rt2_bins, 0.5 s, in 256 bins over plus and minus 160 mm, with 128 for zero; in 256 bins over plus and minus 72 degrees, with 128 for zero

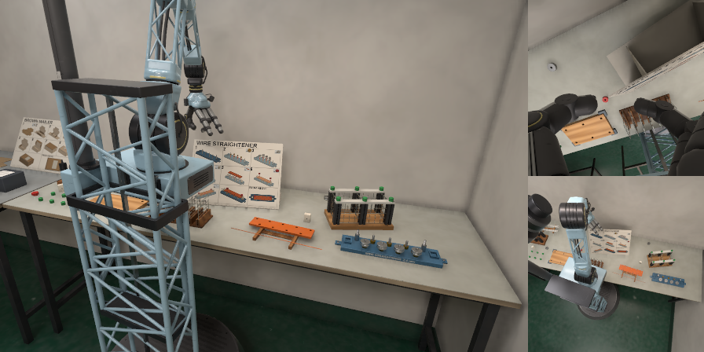R 526 191 308, 1 -1 -100, -31 -95 0, 48, tips 0 -37 157, 30 125 157, 0 34 160, -30 124 157. Base. Camera -694 -687 653, 85 38 -36, 41 -91 2

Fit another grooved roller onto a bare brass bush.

0 143 223 128 129 128 100 174 128 128 128 128 128 128 128 128 128 128 128 128 128 128 128
